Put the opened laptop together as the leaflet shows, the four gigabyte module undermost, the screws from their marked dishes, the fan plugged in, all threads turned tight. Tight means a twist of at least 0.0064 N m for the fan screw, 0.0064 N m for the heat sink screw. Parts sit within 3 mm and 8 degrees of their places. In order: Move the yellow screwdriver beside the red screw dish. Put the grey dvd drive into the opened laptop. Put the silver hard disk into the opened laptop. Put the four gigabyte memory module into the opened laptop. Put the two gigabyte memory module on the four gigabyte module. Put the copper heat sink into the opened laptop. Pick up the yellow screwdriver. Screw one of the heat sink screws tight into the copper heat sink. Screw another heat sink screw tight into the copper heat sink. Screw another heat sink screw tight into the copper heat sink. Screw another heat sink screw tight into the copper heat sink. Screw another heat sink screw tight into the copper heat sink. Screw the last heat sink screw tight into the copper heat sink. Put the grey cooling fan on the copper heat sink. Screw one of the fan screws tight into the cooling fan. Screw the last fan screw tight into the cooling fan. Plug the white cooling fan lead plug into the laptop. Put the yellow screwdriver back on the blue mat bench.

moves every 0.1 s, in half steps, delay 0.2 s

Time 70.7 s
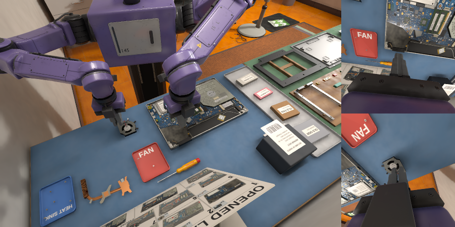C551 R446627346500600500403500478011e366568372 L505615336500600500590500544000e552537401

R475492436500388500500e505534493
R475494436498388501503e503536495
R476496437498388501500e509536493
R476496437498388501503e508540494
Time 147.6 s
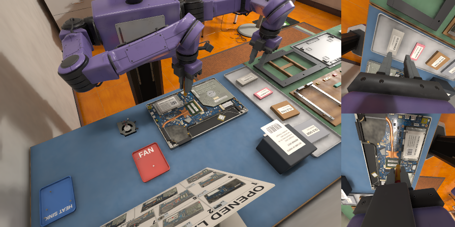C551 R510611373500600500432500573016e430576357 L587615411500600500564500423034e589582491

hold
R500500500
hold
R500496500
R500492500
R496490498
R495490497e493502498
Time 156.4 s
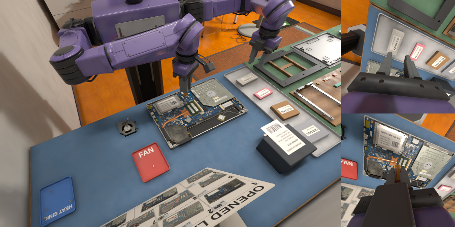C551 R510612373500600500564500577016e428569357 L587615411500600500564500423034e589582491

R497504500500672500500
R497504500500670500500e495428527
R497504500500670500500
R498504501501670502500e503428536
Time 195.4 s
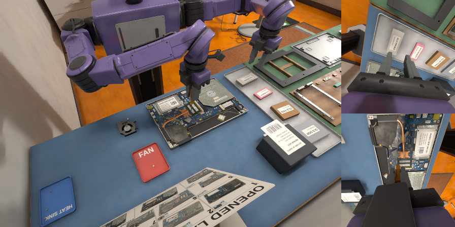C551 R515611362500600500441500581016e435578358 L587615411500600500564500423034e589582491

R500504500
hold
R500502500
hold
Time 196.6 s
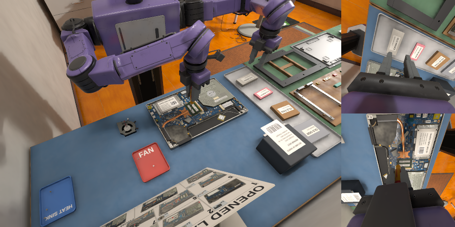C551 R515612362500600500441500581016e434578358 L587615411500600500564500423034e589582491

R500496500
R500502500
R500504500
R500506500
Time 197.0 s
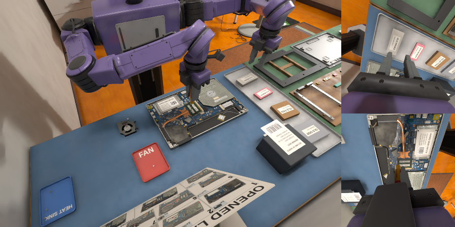C551 R515611362500600500441500581016e434578358 L587615411500600500564500423034e589582491

hold
hold
hold
R500498500
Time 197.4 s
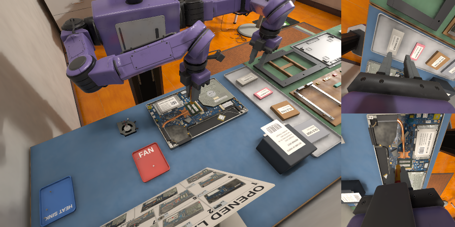C551 R515612362500600500441500581016e434578358 L587615411500600500564500423034e589582491

R500494500
hold
R500496500
R498502501
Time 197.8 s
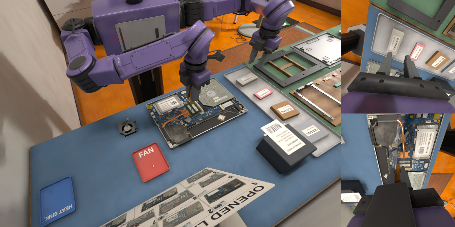C551 R516611362500600500441500581016e434578358 L587615411500600500564500423034e589582491

hold
R500506500
hold
hold
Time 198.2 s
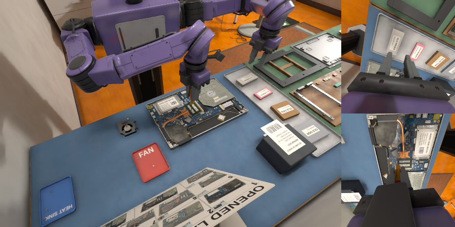C551 R515611362500600500441500581016e434578358 L587615411500600500564500423034e589582491

hold
hold
hold
hold
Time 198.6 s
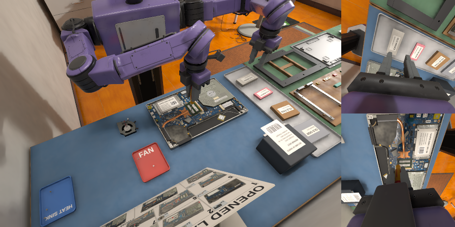C551 R516612362500600500441500581016e434578358 L587615411500600500564500423034e589582491

hold
hold
hold
R499498498
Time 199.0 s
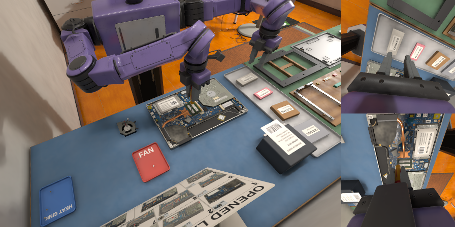C551 R516612362500600500441500581016e434578358 L587615411500600500564500423034e589582491

R499494498
hold
R498496501
R498500501
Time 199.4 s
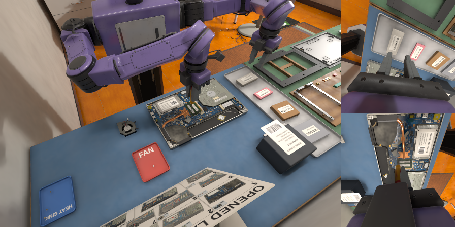C551 R516611362500600500441500581016e434578358 L587615411500600500564500423034e589582491

R498504501
hold
R500504500
hold
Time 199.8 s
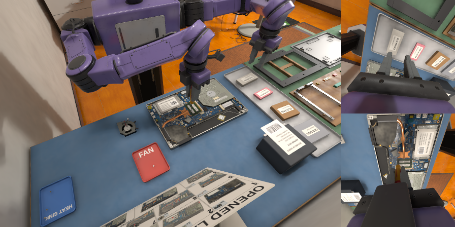C551 R515611362500600500441500581016e434577358 L587615411500600500564500423034e589582491

R500502500
hold
hold
R500498500
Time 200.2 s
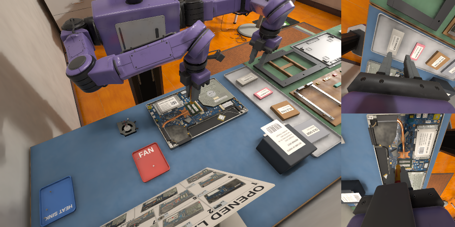C551 R515612362500600500441500581016e434578358 L587615411500600500564500423034e589582491

R500494500
hold
R500496500
R500502500
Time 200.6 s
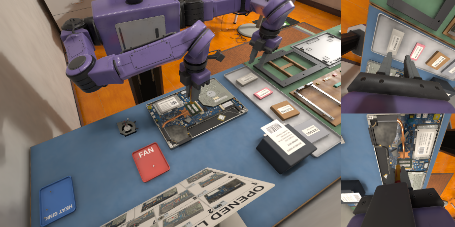C551 R515611362500600500441500581016e434578358 L587615411500600500564500423034e589582491

R500504500
R500506500
hold
hold
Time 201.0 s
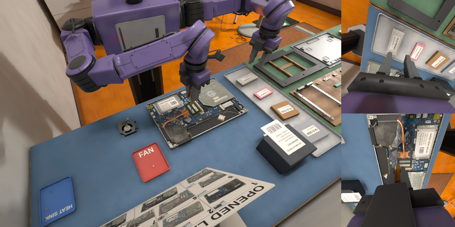C551 R515611362500600500441500581016e434577358 L587615411500600500564500423034e589582491

hold
hold
hold
R500498500
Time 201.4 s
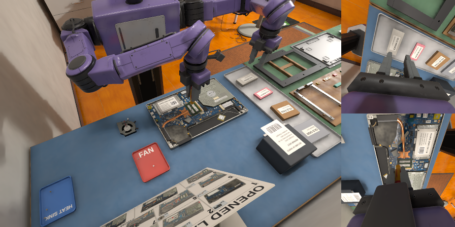C551 R516612362500600500441500581016e434578358 L587615411500600500564500423034e589582491

R500494500
hold
R500496500
R500502500
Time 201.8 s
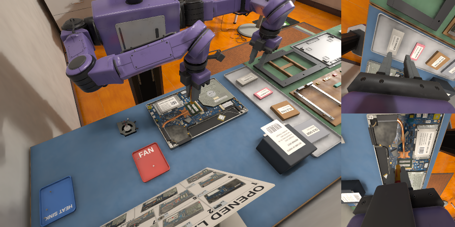C551 R516611362500600500441500581016e434577358 L587615411500600500564500423034e589582491

R500504500
R500506500
hold
hold
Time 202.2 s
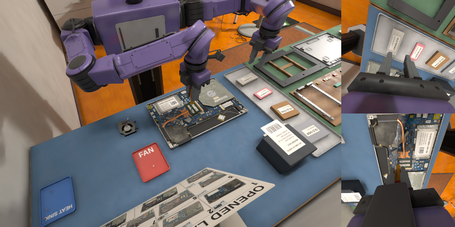C551 R516611362500600500441500581016e434577358 L587615411500600500564500423034e589582491

R498502501
hold
hold
hold
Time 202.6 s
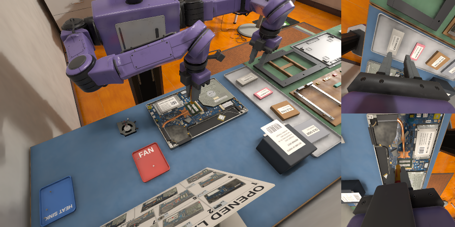C551 R516612362500600500441500581016e434578358 L587615411500600500564500423034e589582491

hold
hold
hold
hold
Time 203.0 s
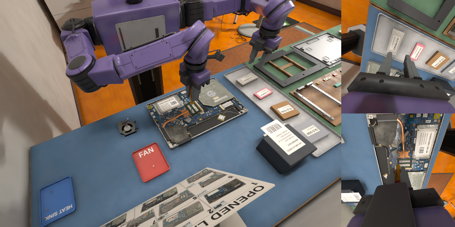C551 R516612363500600500441500580016e434578358 L587615411500600500564500423034e589582491

R499498498e500506500
R499494498 Le500502500
hold
R500498500
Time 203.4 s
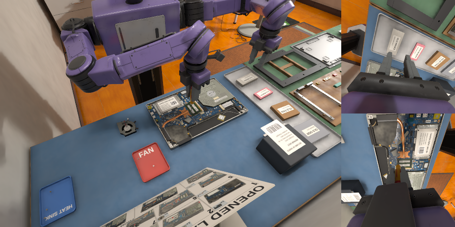C551 R515612362500600500441500581016e434578358 L587615411500600500564500423034e589582491

R500500500
R500504500
R500506500
hold
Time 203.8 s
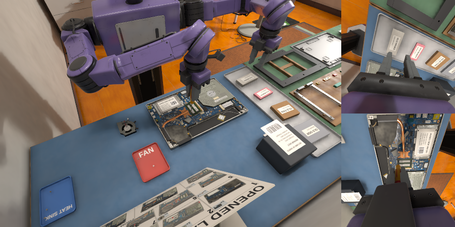C551 R516611362500600500441500581016e435578358 L587615411500600500564500423034e589582491

hold
hold
hold
hold
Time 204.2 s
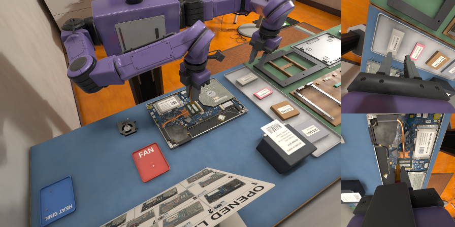C551 R516612362500600500441500581016e435579358 L587615411500600500564500423034e589582491

R500498500
R500494500
hold
R500496500
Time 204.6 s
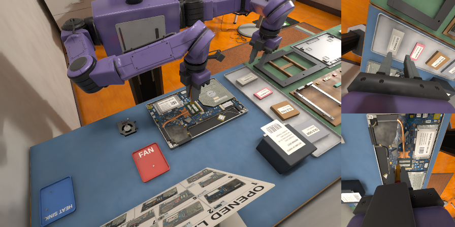C551 R516612362500600500441500581016e435579358 L587615411500600500564500423034e589582491

R498502501
hold
R499506498
R499504498
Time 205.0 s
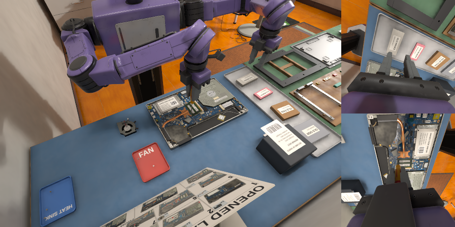C551 R516611362500600500441500581016e435578358 L587615411500600500564500423034e589582491

hold
R500502500
hold
hold
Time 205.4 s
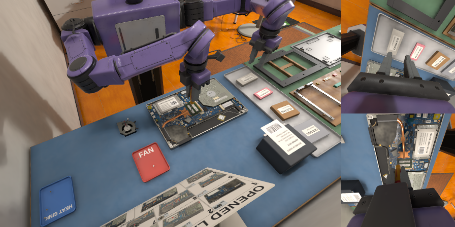C551 R516612362500600500441500581016e435579358 L587615411500600500564500423034e589582491

hold
hold
hold
hold
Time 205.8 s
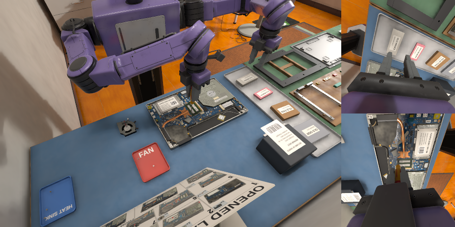C551 R516612362500600500441500581016e435579358 L587615411500600500564500423034e589582491

R499498498
R499494498
hold
R498496501
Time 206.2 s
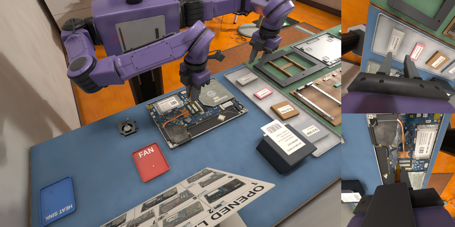C551 R516612362500600500441500581016e435579358 L587615411500600500564500423034e589582491

R498502501
hold
R500506500
hold
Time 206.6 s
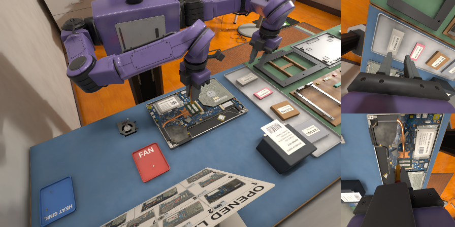C551 R515611362500600500441500581016e435578358 L587615411500600500564500423034e589582491

hold
hold
hold
hold
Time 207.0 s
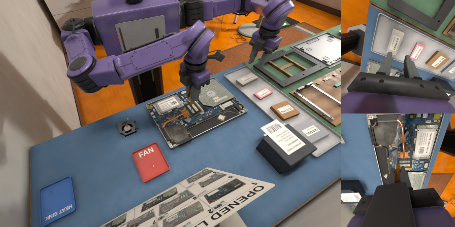C551 R515612362500600500441500581016e435578358 L587615411500600500564500423034e589582491

R500498500
R500494500
hold
R500496500
R498502501
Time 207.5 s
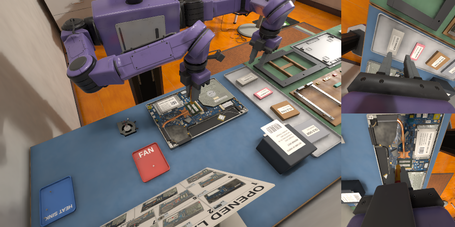C551 R516611362500600500441500581016e435578358 L587615411500600500564500423034e589582491

hold
R500506500
R500504500
hold
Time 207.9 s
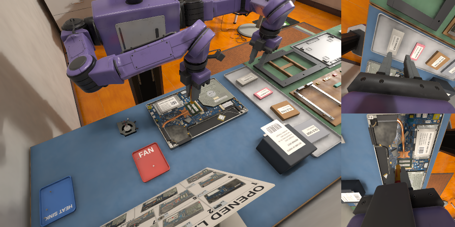C551 R515611362500600500441500581016e435578358 L587615411500600500564500423034e589582491

hold
hold
hold
hold
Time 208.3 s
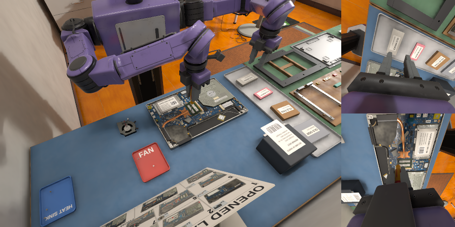C551 R516612362500600500441500581016e435578358 L587615411500600500564500423034e589582491

R499498498
R499494498
hold
R500496500
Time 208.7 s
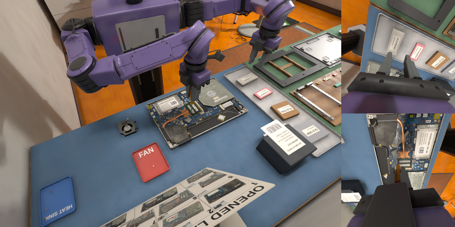C551 R516612362500600500441500581016e434578358 L587615411500600500564500423034e589582491

R500502503
hold
R500506500
hold
